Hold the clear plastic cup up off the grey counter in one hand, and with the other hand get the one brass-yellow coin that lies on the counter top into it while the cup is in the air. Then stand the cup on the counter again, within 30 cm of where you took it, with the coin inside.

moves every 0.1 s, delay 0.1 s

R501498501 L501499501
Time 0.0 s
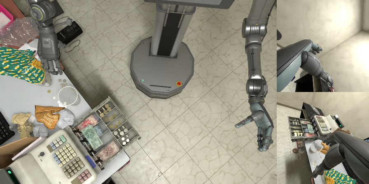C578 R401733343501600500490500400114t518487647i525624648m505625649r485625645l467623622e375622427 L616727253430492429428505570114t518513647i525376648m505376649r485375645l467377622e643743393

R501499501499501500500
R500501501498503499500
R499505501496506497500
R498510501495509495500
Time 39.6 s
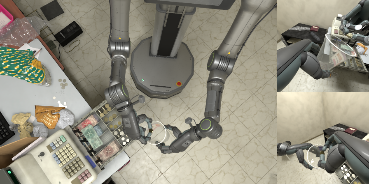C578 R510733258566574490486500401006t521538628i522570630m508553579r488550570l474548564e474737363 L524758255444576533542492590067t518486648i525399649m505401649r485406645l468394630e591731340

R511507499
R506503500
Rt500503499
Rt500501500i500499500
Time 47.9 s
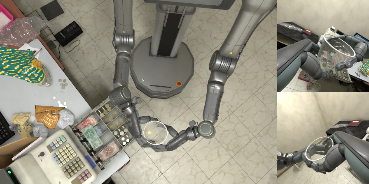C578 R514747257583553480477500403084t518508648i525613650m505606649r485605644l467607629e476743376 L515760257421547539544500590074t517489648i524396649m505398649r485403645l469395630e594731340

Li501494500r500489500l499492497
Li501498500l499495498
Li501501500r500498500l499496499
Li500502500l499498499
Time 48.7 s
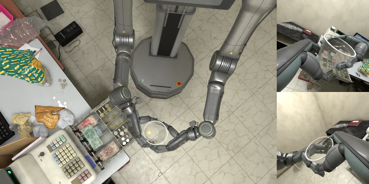C578 R514747257583553480476500403084t518507648i525613650m505606649r485605644l467607629e476743376 L516761256421547539544500590100t518503648i525385649m505386649r485385645l467383625e595731340

R482502510500505500500 L523497490500499500500t500510499i500491499m500490500r500491500l500494497
R470504516500508500500 L530495487500497499500i500494499r500493500
R459505521500511500500 L535491486500494498500
R450507526499513500500 L539487485499491497500
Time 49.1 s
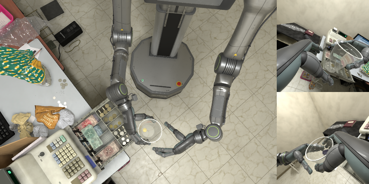C578 R504748261580553473468500405084t518507648i525613650m505606649r485605644l467607629e471744384 L526759251420548536541499591114t518513647i525375648m505376649r485375645l467377622e602731338

R445508528499515500500 L541482484498487496500
R443509529500515500500 L543478483498484495500
R443508528500516500500 L542478484498483495500
R442508528500516500500 L539479485499484496500
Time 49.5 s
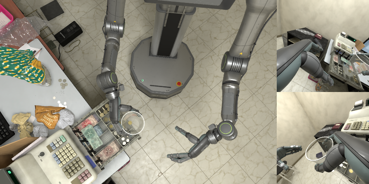C578 R483751270574553458451500413085t518507648i525613650m505606649r485605644l467607629e459745399 L541753245418554520523500597114t518513647i525375648m505376649r485375645l467377622e611734342

R442509528500516500500 L531484488499488497500
R442509528500516500500 L522487491499491498500
R443509528499516500500 L513492495499494498500
R443509528499516500500 L506496498
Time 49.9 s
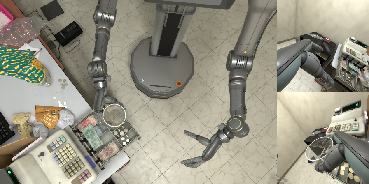C578 R461755279564553444434500424085t518507648i525613650m505606649r485605644l467607629e447743414 L550748240418557509510500599114t518513647i525375648m505376649r485375645l467377622e616735344

R443509528500516500500
R442509528500516500500
R443509528500516501500
R443509528500517501500
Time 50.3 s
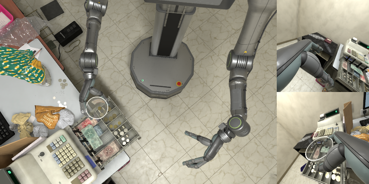C578 R440758289553553433421500438085t518507648i525613650m505606649r485605644l467607629e436737427 L551748240418557508510500600114t518513647i525375648m505376649r485375645l467377622e616735344

R443509527500517500500 L501499501
R443509527499517500500
R444510526499516500500
R446512526500517501500
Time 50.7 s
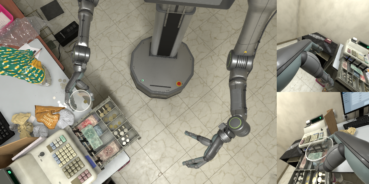C578 R418762298538552424411500455085t518507648i525613650m505606649r485605644l467607629e427730436 L551748240418557508510500600114t518513647i525375648m505376649r485375645l467377622e616735344

R452517523500517501500
R460524520501517501500
R471533514501517501500
R480541510502517502500
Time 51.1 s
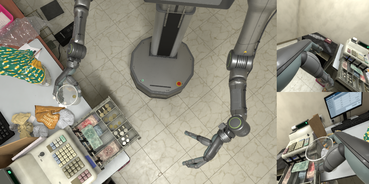C578 R401770305523554419404500473085t518507648i525613650m505606649r485605644l467607629e426729439 L550748240418557508510500600114t518513647i525375648m505376649r485375645l467377622e616735344

R488545507502516502500
R492543505502514502500
R495538504502511501500
R497530503501508501500
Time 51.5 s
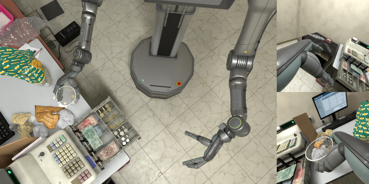C578 R397786306508556417401499490085t518507648i525613650m505606649r485605644l467607629e436736434 L551748240418557508510500600114t518513647i525375648m505376649r485375645l467377622e616735344

R498521502501506500500
R500514502
R501508501
R501505501
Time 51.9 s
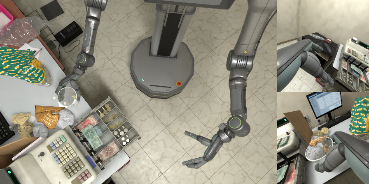C578 R396792307503556417400499495084t518508648i525613650m505606649r485605644l467607629e439738431 L551748240418557508510500600114t518513647i525375648m505376649r485375645l467377622e616735344

hold
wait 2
Rt500503500m500498500
Rt499500500i500499500m500499500
Rt500499500i500501500m500501500r500501500l500501500
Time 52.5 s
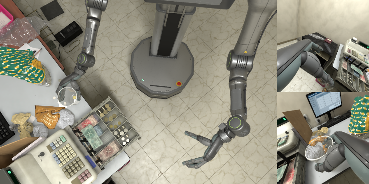C578 R396793307503556418400499495084t519508648i525613650m505606649r485605644l467607629e440738431 L551748240418557508510500600114t518513647i525375648m505376649r485375645l467377622e616735344

hold
Rt500499500i500502500m500501500r500502500l500502500
Ri500502500m500502500r500502500
Rt500495500i500505500m500505500r500506500l500504498
